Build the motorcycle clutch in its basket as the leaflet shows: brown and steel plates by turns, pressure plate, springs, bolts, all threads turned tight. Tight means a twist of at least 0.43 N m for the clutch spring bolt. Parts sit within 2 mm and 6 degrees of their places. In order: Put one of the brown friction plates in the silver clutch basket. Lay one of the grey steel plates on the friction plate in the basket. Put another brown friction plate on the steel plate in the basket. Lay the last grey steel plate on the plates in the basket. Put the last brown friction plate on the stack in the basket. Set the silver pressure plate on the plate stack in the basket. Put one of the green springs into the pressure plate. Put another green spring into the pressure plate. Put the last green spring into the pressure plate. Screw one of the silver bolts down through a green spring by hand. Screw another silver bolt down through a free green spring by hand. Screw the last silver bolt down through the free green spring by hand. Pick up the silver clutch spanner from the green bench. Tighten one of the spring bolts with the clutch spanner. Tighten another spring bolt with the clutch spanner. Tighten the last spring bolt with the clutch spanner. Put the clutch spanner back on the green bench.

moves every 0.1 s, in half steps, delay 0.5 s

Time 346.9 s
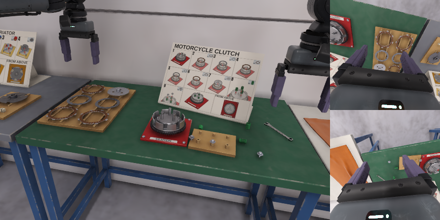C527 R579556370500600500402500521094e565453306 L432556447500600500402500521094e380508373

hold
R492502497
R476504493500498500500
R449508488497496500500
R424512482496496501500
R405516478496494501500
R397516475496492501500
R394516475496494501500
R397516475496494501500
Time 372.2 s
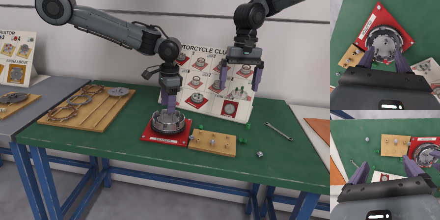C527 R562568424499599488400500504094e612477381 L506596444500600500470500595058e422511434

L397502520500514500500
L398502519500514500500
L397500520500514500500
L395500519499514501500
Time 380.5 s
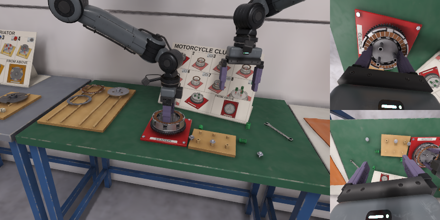C527 R562568424499599488400500504094e612477381 L508607444500600499521501598067e430509443

hold
hold
hold
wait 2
L500488500500500500504
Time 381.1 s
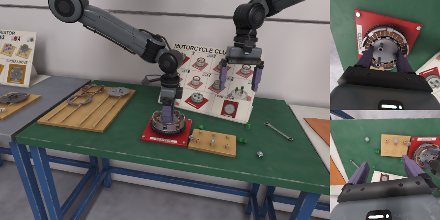C527 R562568424499599488400500504094e612477381 L508607444500600500521501598062e430509443

L500474500
L500458500
L499450499500500500484
L490462504
L477480511
L456490524
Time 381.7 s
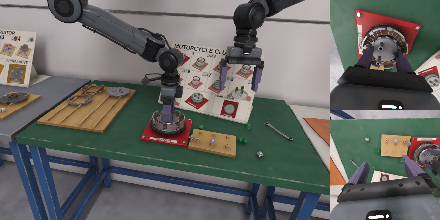C527 R562568424499599488400500504094e612477381 L508605444500600500521500598062e429509442

L435498533500502500500
L419502543500504500500
L413502546500504500500
L409500547500504500500
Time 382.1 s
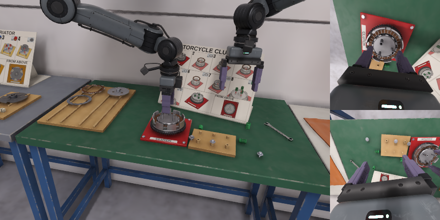C527 R562568424499599488400500504094e612477381 L506596444500600500521500598064e425510440

L409500547500504500500e432480516
L409500547500504500500
L411500549501504501500
L411500546500504500500
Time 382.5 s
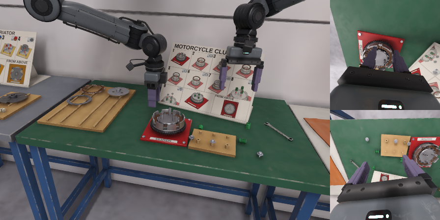C527 R562568424499599488400499504094e612477381 L491595452500600500523500597046e413509440

L411502546500504500500
L409500547500504500500
L409500547500504500500
L409500547500504500500
